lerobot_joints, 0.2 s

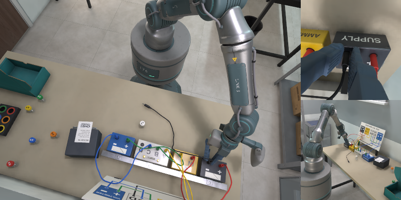R joints -51 41 93 -33 33 78, 507 473 62, 41 3 -91, 2 100 4, 14. Torso joints 113. Base. Camera 712 258 830, -39 -16 -91, -45 89 4
{"j1.pos": -51.1, "j2.pos": 40.8, "j3.pos": 92.8, "j4.pos": -32.6, "j5.pos": 33.5, "j6.pos": 78.2, "grip.pos": 16, "t1.pos": 113.3, "forward.pos": 0.0, "left.pos": 0.0, "turn_left.pos": 0.0}

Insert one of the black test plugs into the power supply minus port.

{"j1.pos": -51.0, "j2.pos": 40.6, "j3.pos": 92.9, "j4.pos": -32.1, "j5.pos": 33.7, "j6.pos": 77.8, "grip.pos": 27, "t1.pos": 113.4, "forward.pos": 0.0, "left.pos": 0.1, "turn_left.pos": 0.0}
